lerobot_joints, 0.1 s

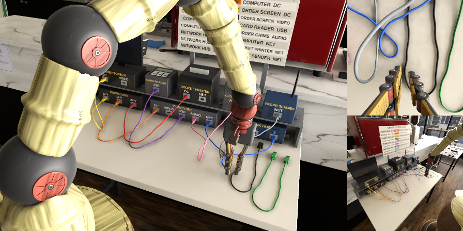R joints 5 28 27 91 0 34 -27, 611 -49 37, 0 0 -100, 38 -92 0, 14. Torso joints 172. Base. Camera -83 -434 682, 62 60 -51, 71 -70 3
{"j1.pos": 4.8, "j2.pos": 27.8, "j3.pos": 27.3, "j4.pos": 90.6, "j5.pos": -0.4, "j6.pos": 34.3, "j7.pos": -27.1, "grip.pos": 11, "t1.pos": 172.2, "forward.pos": 0.0, "left.pos": 0.0, "turn_left.pos": 0.0}

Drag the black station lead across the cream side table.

{"j1.pos": 4.8, "j2.pos": 29.0, "j3.pos": 28.0, "j4.pos": 90.1, "j5.pos": -0.4, "j6.pos": 32.7, "j7.pos": -27.8, "grip.pos": 11, "t1.pos": 172.2, "forward.pos": 0.0, "left.pos": 0.0, "turn_left.pos": 0.0}
